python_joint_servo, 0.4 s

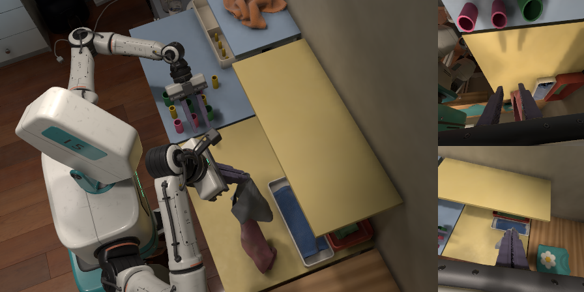R joints 145 41 -83 104 112 -104 64, 389 -161 501, 56 3 -83, 7 -100 1, 2. L joints 61 81 -65 116 -56 64 -62, 381 209 152, 3 -71 -71, 100 5 0, 36. Torso joints 302. Base. Camera 267 -600 1515, 9 46 -88, 93 -35 -9
right.servo_j([2.535, 0.709, -1.449, 1.818, 1.961, -1.815, 1.118])
right.gripper.move(0.002)
left.servo_j([1.069, 1.408, -1.127, 2.023, -0.985, 1.123, -1.089])
left.gripper.move(0.036)
torso.move(0.302)
base.move(0.000, 0.000, 0.000)

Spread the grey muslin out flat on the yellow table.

right.servo_j([2.480, 0.605, -1.496, 1.870, 1.975, -1.721, 1.254])
right.gripper.move(0.000)
left.servo_j([1.069, 1.408, -1.127, 2.023, -0.984, 1.123, -1.090])
